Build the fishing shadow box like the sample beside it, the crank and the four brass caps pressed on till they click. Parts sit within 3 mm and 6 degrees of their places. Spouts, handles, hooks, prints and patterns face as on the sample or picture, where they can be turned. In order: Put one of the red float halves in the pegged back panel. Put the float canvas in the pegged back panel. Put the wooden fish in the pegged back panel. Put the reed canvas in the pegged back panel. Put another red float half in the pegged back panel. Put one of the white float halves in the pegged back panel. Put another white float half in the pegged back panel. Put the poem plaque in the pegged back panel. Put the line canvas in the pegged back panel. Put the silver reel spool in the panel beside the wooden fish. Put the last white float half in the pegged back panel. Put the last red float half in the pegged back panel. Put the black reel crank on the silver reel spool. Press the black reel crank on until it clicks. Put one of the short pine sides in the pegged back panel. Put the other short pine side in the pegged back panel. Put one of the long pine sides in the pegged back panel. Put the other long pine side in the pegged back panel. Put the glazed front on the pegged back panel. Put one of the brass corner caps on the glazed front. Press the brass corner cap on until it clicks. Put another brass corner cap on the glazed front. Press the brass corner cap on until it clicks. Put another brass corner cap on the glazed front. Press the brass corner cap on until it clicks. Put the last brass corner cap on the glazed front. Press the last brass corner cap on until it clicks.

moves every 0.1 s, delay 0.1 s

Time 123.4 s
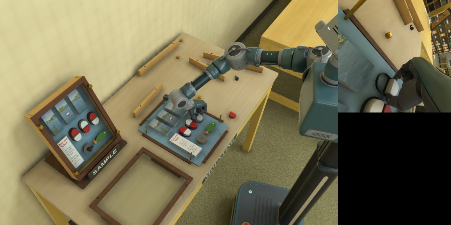C551 R538832508529593477561501579019t514522624i515567625m507546563r490542556l478542551e575747525

R501503499t500499500i500501500r500499500
R501501499t500499500i500501500r500499500
R501499498t500499500i500502500
R501496498t501498500i500502500
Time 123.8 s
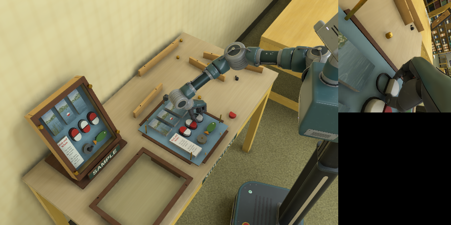C551 R537832508529593476561501579023t513520624i514569625m507546563r490542556l478542550e575747526

R502486498t501495500i500507500m500499502r500500501l500499501
R502474499500498500500t501490500i500513500m500499505r500498503l500499503e500483510
R507463500501490501500t501493500i501509500m500500506r500499506l500499503e498467515
R513459500501480501500t501498500m500500506l501498505e497456516
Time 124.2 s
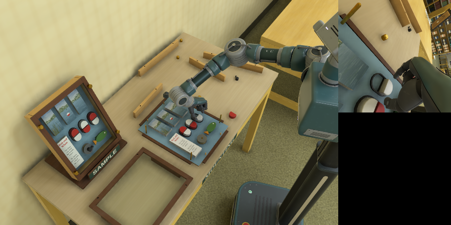C551 R538823508530593478557501582036t514512624i515581625m507545568r490540560l478541553e575740530

R523463500501473500500m500499505r500500503l501499503e503455519
R530472501501470500500m500499504r500500502e508464520
R534482502501468500500r500500502l500500502
R535488502500468500500m499500502r500500502
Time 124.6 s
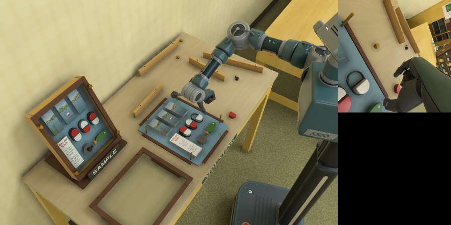C551 R549812510535593492520501598035t515512624i515581625m507544573r490540563l478540556e578725538

R536494502500469500500r500500502
R536498502501469500500r500500502l500500502
R537502502501469500500
R537504501500468500500l501500501
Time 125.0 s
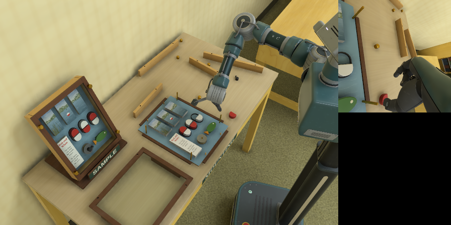C551 R563810512534594508477500597035t515512624i515581625m506544574r490540566l478539559e584721545

R537510502500469501500
R535516502500469501500
R530525502500472501500e515520511
R523531500500475500500e519532512
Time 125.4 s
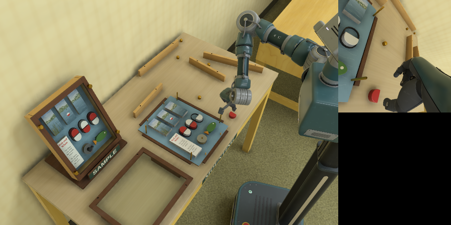C551 R577816513527594521438500579035t515512624i515581625m506544574r490540566l479539559e589724550

R515532500500483500500e519534510
R508528499500490501500e514528506
R502517499e508516503
Re504506502
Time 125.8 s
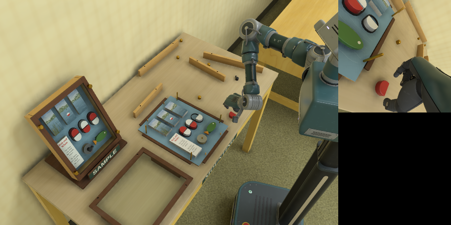C551 R581828514523594525426500567035t515512624i515581625m506544574r490540566l479539559e594736552

hold
hold
hold
R501502499t500505500i500495500e504504502
R501506499500500499500e506508502
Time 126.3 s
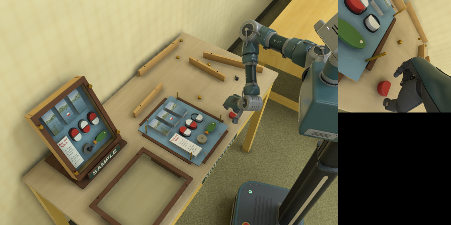C551 R580828513523594525426500567033t515514624i515580625m506544574r490540566l479539559e595736552

R502509499t500505500e507511502
R501509499t500504500i500496500e507511501
R501508499t500504500e507510502
R500505499t500504500i500496500e507508502
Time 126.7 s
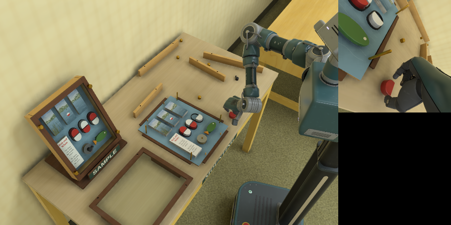C551 R581831514524594525426501567024t515519624i516574625m506544574r490540566l479539559e597740553

R501504499t500504500i500497500e508508503
Rt500504500i500496500e508506503
R501501499500501500500t499504500i499497500
Rt499500500i499501500
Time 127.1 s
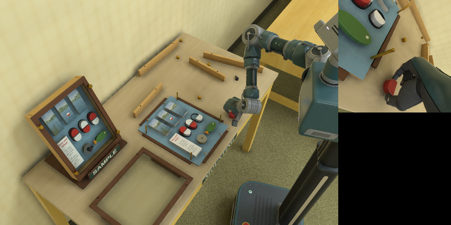C551 R581832514524594525426501568019t515523624i515572625m506544574r490540566l479539559e600743553

Rt500505499i500495499m500500499r500500499
Rt501511498i501489498m501500497r500500497l500500497
Rt502515496i502486497
Rm500500497r500500497
R501498499t501516496i502485496m500500497r500500497l501501498
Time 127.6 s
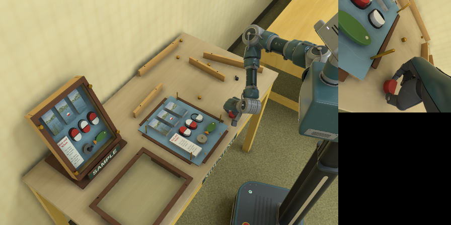C551 R581833513524594525427501568017t515525624i516571625m507544571r490540563l479540557e599743553

R500490499i501484496m500500497l501501498
R499481499500501500500m500500497r500500497l500501498
R494472499500508500500i502484496m500500497l500500498
R487467499500517500500m500500497r500501497l500500498
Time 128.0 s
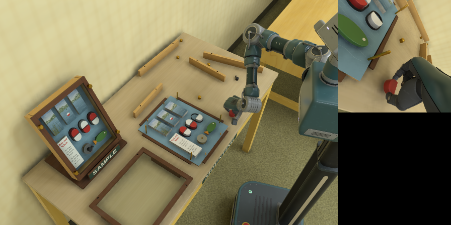C551 R580828513524594524427501569017t515525624i515570625m506544567r490540560l479541554e600740555

R477469498500525501500t501516496m500500497l500501498e490490496
R469476498500529501500e483491491
R464484498500531500500m500501498r500501498l500501499e475488485
R464490498500531500500e472483483
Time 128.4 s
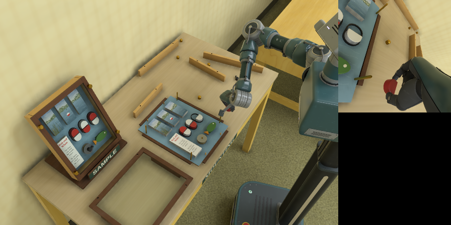C551 R571817513530594514455501589017t515525624i515570625m506544564r490541558l478542552e594736552

R464494498500531500500e471481480
R466497498500532501500t502516496r499501499l500500499e475487480
R466499498500532501500e479496480
R466500498500531501500e479496479
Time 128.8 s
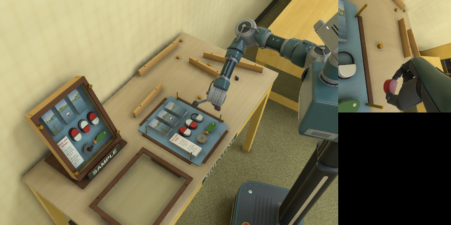C551 R556815512533594500498500600017t515525624i515570625m506545563r490542556l478542551e584731544

R464502498500531501500e480502477
R462504498501531501500e480508474
R465511498500529501500
R469516498500524501500
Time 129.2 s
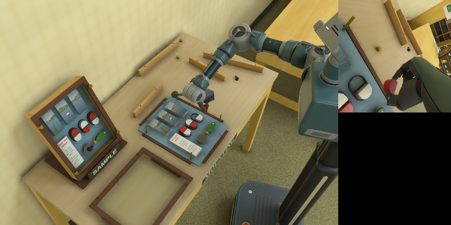C551 R541816511530595487540500592017t515525624i515570625m506545563r490543556l478542551e576734534

R479520499500516501500
R488521499501508500500
R496514499501503501500
R499505499500501501500
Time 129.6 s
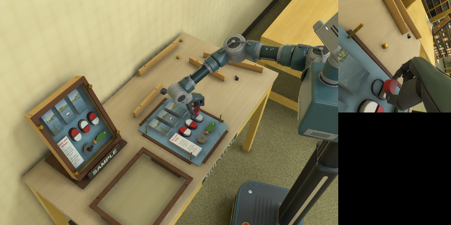C551 R533824511526595482557500582017t515525624i515570625m506545563r490543556l478542551e573740526

hold
hold
hold
R500501499502500501500
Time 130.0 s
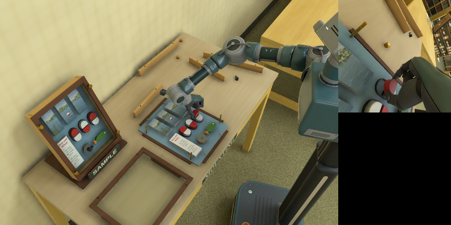C551 R533825511525595481558501582017t515525624i515570625m506545563r490543556l478542551e573740527

R500502499503500501500
R500505499
R501508499
R501511499
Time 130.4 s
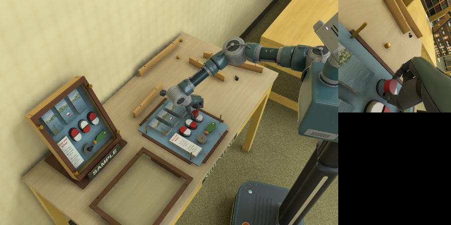C551 R532826511525596484558499582017t515525624i515570625m506545563r490543556l478542551e573742525

R501510499
R501509499
R501508499
R501508499
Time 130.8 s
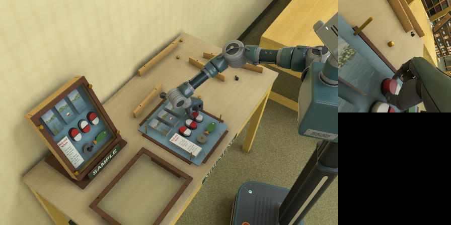C551 R532830511525596484558499582017t515525624i515570625m506545563r490543556l478542551e572744524

R501508499
R502508499
R502507499
hold
